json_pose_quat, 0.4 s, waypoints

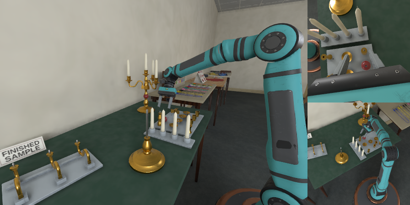R 681 113 140, -24 46 -85, 88 47 0, 58. Base. Camera 35 679 411, 77 -58 -28, -60 -80 1
{"arm": {"position": [0.681, 0.113, 0.140], "rotation": [0.231, -0.495, -0.825, -0.141], "gripper": 0.058}, "base": [0.000, 0.000, 0.000]}

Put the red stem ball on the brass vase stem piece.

{"arm": {"position": [0.726, 0.055, 0.081], "rotation": [0.218, -0.519, -0.814, -0.140]}}
